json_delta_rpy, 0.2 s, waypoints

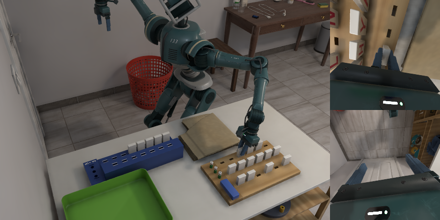R 381 -293 417, 0 0 -100, 0 100 0, 110. L 158 689 51, 23 -3 -97, -14 -99 -1, 15. Base. Camera 1084 1366 1141, -45 -65 -61, -82 57 0

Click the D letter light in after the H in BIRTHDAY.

{"right": {"position": {"x": 0.0, "y": 0.0, "z": 0.1}}, "left": {"position": {"x": 0.0, "y": 0.0, "z": 18.3}, "rotation": {"roll": 0.0, "pitch": -0.1, "yaw": 0.0}, "grip": 0.00}, "base": {"forward": 0.1, "left": 0.0, "turn_left": 0.0}}
